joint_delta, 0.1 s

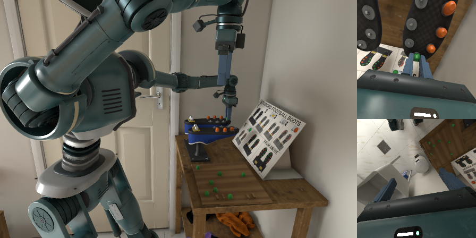R joints 129 2 -97 71 128 -97 69, 413 52 487, 0 0 -100, 0 100 0, 110. L joints 46 67 -28 41 65 -91 -12, 392 700 169, 1 0 -100, -39 92 0, 16. Torso joints 438. Base. Camera 475 -613 583, -26 91 -32, 96 28 2

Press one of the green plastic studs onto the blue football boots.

R498493499491499498497500 L505484496469492517485484 B500500500
